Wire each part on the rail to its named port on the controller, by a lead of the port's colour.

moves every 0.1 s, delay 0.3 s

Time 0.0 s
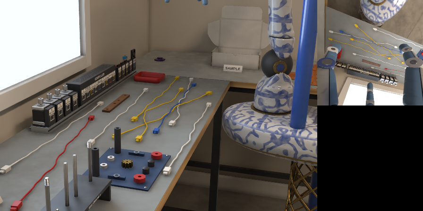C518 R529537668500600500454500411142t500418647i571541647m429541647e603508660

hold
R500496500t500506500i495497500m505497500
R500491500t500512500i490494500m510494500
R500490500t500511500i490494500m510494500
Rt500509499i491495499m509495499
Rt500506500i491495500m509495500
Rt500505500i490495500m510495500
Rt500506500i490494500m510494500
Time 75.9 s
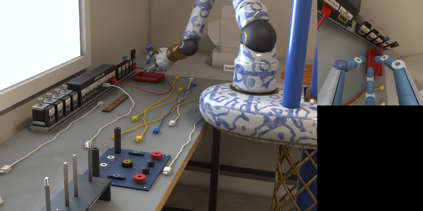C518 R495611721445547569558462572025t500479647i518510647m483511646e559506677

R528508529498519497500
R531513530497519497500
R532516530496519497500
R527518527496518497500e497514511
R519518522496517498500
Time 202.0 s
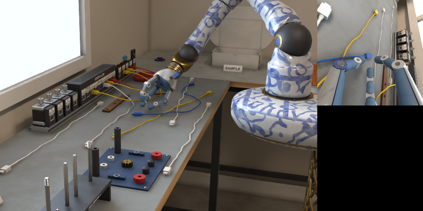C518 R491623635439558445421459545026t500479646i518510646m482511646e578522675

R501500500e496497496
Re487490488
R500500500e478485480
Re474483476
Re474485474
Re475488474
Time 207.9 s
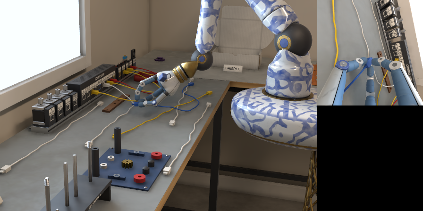C518 R486620628418557495466459585014t500484646i511506644m486509646e557506647

R493492511500503500500
R488486521500505501500t500505498i497498499m506496497
R483482530499507502500
R479483538499509501500
R477487541499511501500m504494498
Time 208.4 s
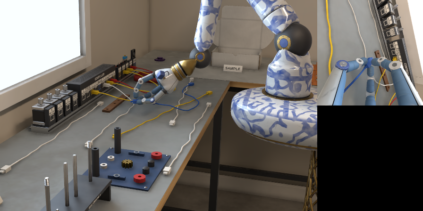C518 R485618631418557497468459585013t500484645i510506644m487509646e558505647

R475492543499511501500
R475497545499511501500t500506498i498499499m505493497
R475501545499510500500t500507497i497498498m507492495
R475504543499508499500t500508496i495497497m509491494
R476507537499507499500t500509495i495497497m510490493
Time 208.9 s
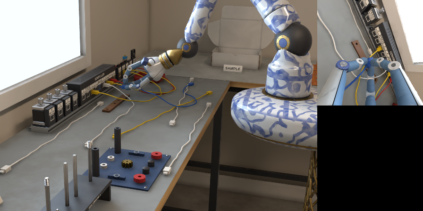C518 R472611655417555511486460591011t500485645i508505643m487510646e562504649

R478509530499506499500t500510495i495497497m511489493
R481512518500505499500t500510495m511488493
R485514510500505500500
R489512503500504500500m510487493
R494508501
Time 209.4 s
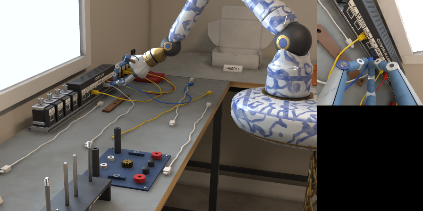C518 R461614672420557519495462593006t500486645i503501640m489510646e558511653

R497504500500501500500t500506498i503502502m505489496
Rt500506497
hold
Rt500504498i505503502m502493497
Ri504502502
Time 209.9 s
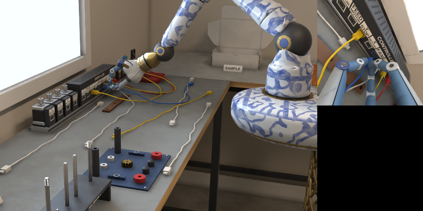C518 R457619674421557523499463593006t500485645i503502640m488510646e552516652

hold
hold
R496499502501500499500
R493499504502500499500
R492499504502500499500
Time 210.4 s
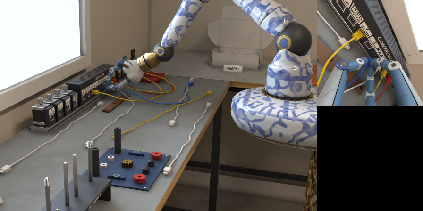C518 R457619674421557523500463593012t500485645i508505643m486509646e552516652

R493499502
R494499500
R496500500
R498500501m505495498
R499501503
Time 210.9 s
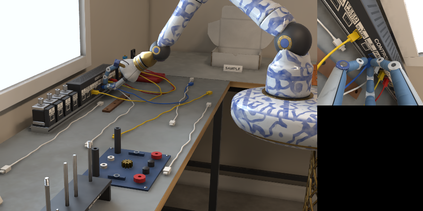C518 R454619675422558524499461592012t500485645i508505643m486509646e550517651

R498500502
R497500501t500505498i499500500m506494497
R497501501496500501500t500506498i497499499m507493496
R497502502494500502500t500507497i496498498m509492495
R497501501498500501500t500509496i495497497m511492494
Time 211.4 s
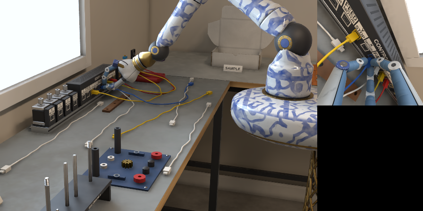C518 R453619676422558524499461592012t500485645i508505643m486509647e550517651

R498499499504500499500t500510495i495497497m512491493
R498498498505500499500t500511495i494496497m516489491
hold
hold
Rm513488491
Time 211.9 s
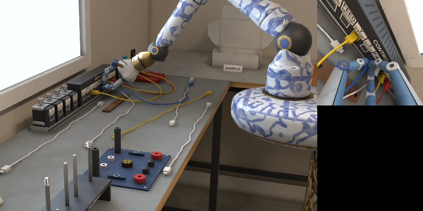C518 R452619676422558523499462592006t500486645i503502640m488510646e550518652

R499500500
hold
hold
hold
R499501500500500506500t500512494i496498497m513488491
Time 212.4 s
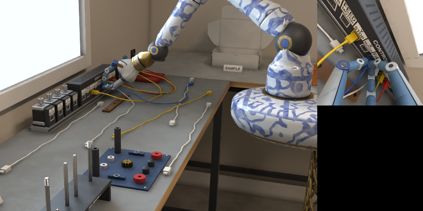C518 R452619676422558524499461592005t500486645i502501640m490510646e549518651

R500501500500500511500t500513494i495497496m514487490
R501502500500500514500e501514513
R501501499500500514500
R501502499500500514500
R500501500499500514500
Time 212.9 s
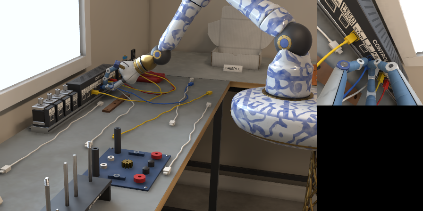C518 R453619676417550524503461592004t500486645i502501640m490510645e550520654

R500503501495500511500
R499504501492499506500
R498500501t500514493i495498497m516486489
R497497500501500500500
R496499499510500498500
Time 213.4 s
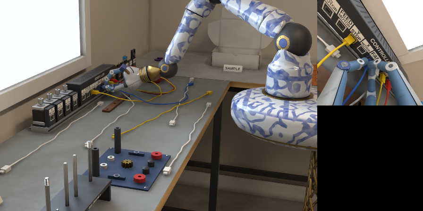C518 R453620676408532523512466593004t500486646i501500639m490511645e551528661

R496503499515500496500
R496501499
R496497500501500500500
R496499502493500502500
R497503503490500503500
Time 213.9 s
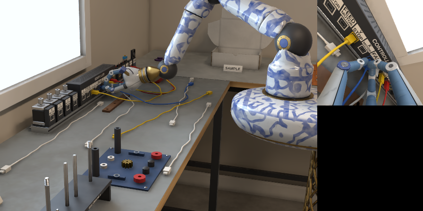C518 R453620676409532526510456589004t500487645i502500639m491511645e549528659

R497502502495500501500
R496499501501500499500
R496498500
hold
hold
